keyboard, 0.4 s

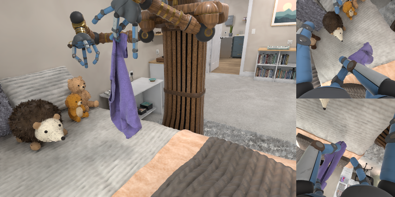R -379 171 1078, 19 91 -38, 89 0 46, 46, tips 0 -33 179, 144 0 159, 0 33 179, -146 0 158. L -155 29 818, -59 76 27, 42 0 91, 0, tips 0 -15 171, 116 0 177, -20 8 167, -129 0 171. Base. Camera 618, -3 37 93, 100 7 0

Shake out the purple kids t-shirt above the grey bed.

-
